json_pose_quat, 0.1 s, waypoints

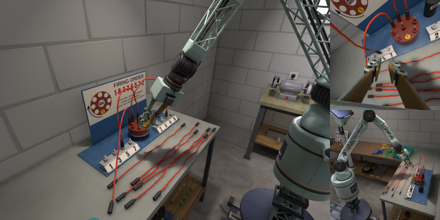R 744 502 198, 43 28 -86, -42 -78 -47, 27. Base. Camera 248 1042 661, 51 -73 -47, -81 -58 2
{"arm": {"position": [0.744, 0.502, 0.198], "rotation": [0.202, -0.927, 0.264, -0.173], "gripper": 0.027}, "base": [0.000, 0.000, 0.000]}

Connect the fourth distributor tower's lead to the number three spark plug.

{"arm": {"position": [0.731, 0.554, 0.178], "rotation": [0.253, -0.912, 0.318, -0.052]}, "base": [0.001, 0.000, 0.000]}
